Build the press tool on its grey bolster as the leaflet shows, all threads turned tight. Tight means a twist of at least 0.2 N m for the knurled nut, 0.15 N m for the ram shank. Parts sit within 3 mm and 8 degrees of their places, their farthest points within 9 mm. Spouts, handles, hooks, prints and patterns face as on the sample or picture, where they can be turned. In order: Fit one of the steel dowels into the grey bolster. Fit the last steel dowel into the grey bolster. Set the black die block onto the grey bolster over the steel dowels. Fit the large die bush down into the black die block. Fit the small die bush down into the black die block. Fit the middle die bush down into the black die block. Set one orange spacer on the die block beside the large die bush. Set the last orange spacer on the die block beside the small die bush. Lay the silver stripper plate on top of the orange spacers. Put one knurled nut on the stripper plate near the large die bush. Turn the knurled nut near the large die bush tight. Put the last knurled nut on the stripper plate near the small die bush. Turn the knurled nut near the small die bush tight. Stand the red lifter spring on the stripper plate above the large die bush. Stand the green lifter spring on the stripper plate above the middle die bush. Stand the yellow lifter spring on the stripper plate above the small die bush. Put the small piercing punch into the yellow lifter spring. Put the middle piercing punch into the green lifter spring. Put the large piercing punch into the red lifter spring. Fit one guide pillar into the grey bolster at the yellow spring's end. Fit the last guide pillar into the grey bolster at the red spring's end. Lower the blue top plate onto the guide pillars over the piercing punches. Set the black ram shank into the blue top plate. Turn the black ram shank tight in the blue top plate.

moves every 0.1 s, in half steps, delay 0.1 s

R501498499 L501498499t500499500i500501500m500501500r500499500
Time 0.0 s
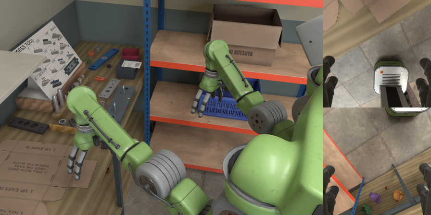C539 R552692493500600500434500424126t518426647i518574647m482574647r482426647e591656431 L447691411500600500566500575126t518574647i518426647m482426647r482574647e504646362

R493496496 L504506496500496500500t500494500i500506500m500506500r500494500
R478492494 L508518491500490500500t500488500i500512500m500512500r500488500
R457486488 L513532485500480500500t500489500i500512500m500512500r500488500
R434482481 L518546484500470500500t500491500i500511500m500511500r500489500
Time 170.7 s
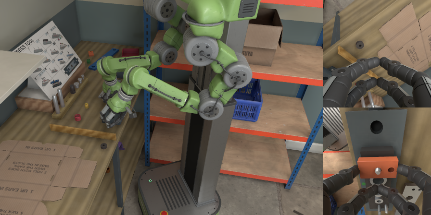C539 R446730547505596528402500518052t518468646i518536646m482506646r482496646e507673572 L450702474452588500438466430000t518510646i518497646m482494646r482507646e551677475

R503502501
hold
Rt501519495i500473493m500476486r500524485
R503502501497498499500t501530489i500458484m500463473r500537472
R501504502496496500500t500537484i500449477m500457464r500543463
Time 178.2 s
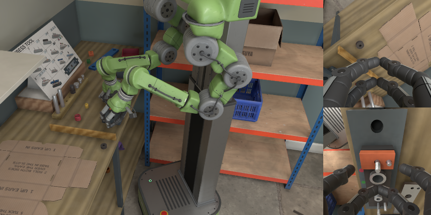C539 R445728547504596529401499517064t519460647i518540647m482506645r482497646e506672571 L450702474452588500438466430000t518510646i518497646m482494646r482507646e551677475

R461454493493498508500m500529501r500468501 L503476501
R448440491492498511500 L502478499
R436430490491498513500r500487500 L502486499
R428428487490498516500m500504500r500496500
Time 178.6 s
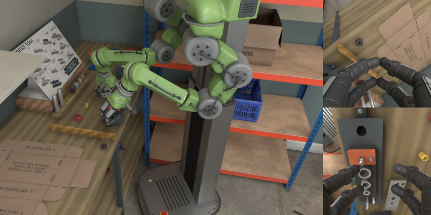C539 R434716545497597523401493515051t519466647i518533647m482533646r482467647e502669568 L450698474452588500438466430000t518510646i518497646m482494646r482507646e550675475

R421430491487498518500m500501500
R418434493486498521500
R416438498485498523500m500499500
R416440502482496527500r500501500
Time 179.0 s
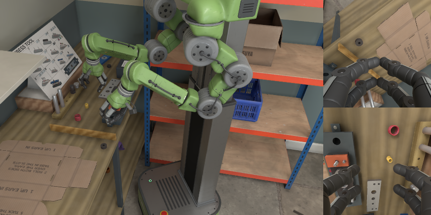C539 R418704543485598515403483515051t519467646i518533647m482534646r482466647e495668565 L450697474452588500438466430000t518510646i518497646m482494646r482507646e550675475

R424442510481496528500
R434446516480496531500
R449468519481496530500
R465490520482496527500
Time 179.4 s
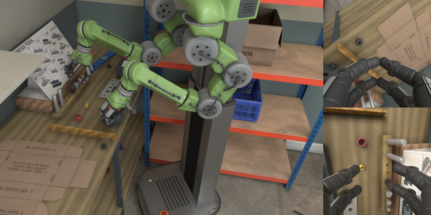C539 R402692545465594500408466516051t519467646i518533647m482534646r482466647e489670563 L450698474452588500438466430000t518510646i518497646m482494646r482507646e550675475

R479504515486498521500
R490508512491500513500
R496506506496500509500
hold
